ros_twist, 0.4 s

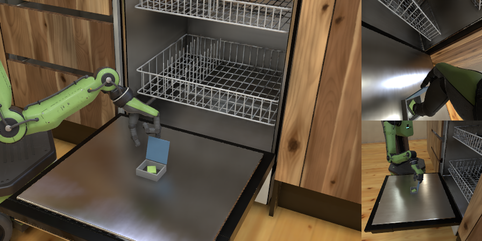R 502 -321 91, -3 -36 -93, 100 -2 -3, 25, tips 15 19 124, 15 74 125, 7 43 74, -10 40 66. Camera 195 -1422 829, 30 81 -50, 94 -34 2

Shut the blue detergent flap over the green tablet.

twist: {linear: {x: -0.094, y: -0.090, z: -0.036}, angular: {x: -0.12, y: -0.02, z: -0.10}}
gripper: {position: 0.025}
thumb: {thumb_x: 0.000, thumb_y: 0.000, thumb_z: 0.000}
index: {index_x: 0.000, index_y: 0.000, index_z: 0.000}
middle: {middle_x: 0.000, middle_y: 0.000, middle_z: 0.000}
ring: {ring_x: 0.000, ring_y: 0.000, ring_z: 0.000}
